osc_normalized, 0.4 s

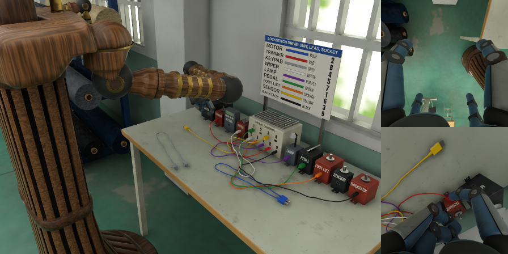R 747 53 908, 36 2 -93, 93 5 36, 0, tips 0 33 124, 29 0 174, -1 -29 69, -29 0 175. L 399 650 1162, 0 -1 -100, 67 -74 0, 195, tips 0 110 179, 110 0 179, 0 -110 179, -110 0 179. Base. Camera -351 -1149 1640, 57 69 -45, 77 -64 -2

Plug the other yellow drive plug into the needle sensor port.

[-0.128, 0.068, 0.101, 0.014, -0.022, 0.608, 1.00, 0.000, 0.000, 0.000, 0.008, 0.000, 0.004, 0.000, 0.000, 0.000, -0.005, -0.001, 0.007, 0.000, 0.000, 0.000, 0.000, 0.000, 0.000, -1.00, 0.000, 0.000, 0.000, 0.000, 0.000, 0.000, 0.000, 0.000, 0.000, 0.000, 0.000, 0.000, 0.000, 0.000, 0.000]
